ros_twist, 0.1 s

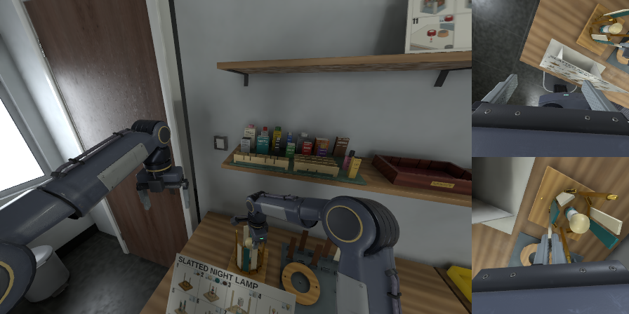R 508 -107 987, 0 0 -100, 99 16 0, 4. L 457 186 1260, 0 0 -100, 0 -100 0, 110. Base. Camera 66 -4 1593, 91 -5 -41, -5 -100 0

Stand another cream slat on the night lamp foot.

right_twist: {linear: {x: 0.000, y: 0.001, z: -0.011}, angular: {x: -0.03, y: 0.01, z: 0.03}}
right_gripper: {position: 0.000}
left_twist: {linear: {x: 0.000, y: 0.000, z: 0.000}, angular: {x: 0.00, y: 0.00, z: 0.00}}
left_gripper: {position: 0.110}
cmd_vel: {linear: {x: 0.000, y: 0.000}, angular: {z: 0.00}}
